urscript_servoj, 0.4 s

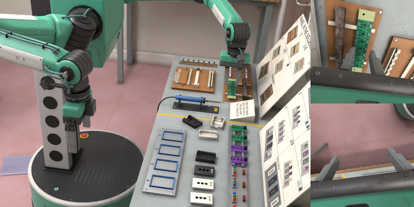R joints 65 131 -68 117 106 -85 -12, 208 -661 928, 0 0 -100, 0 100 0, 110. L joints 94 8 -100 76 -84 82 -22, 627 -49 821, 0 0 -100, -100 0 0, 32. Torso joints 493. Base. Camera 543 -1580 1621, -12 85 -52, 99 16 3
servoj([1.1288, 2.2873, -1.1882, 2.0360, 1.8428, -1.4784, -0.2085]) # right
rq_move(0) # right
servoj([1.6469, 0.1359, -1.7439, 1.3332, -1.4584, 1.4319, -0.3924]) # left
rq_move(180) # left
set_torso([0.493])
set_base([0.000, 0.000, 0.0000])

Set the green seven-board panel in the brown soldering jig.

servoj([1.6404, 0.1306, -1.7466, 1.3204, -1.4620, 1.4283, -0.3994]) # left
rq_move(152) # left
set_base([0.000, 0.000, -0.0001])
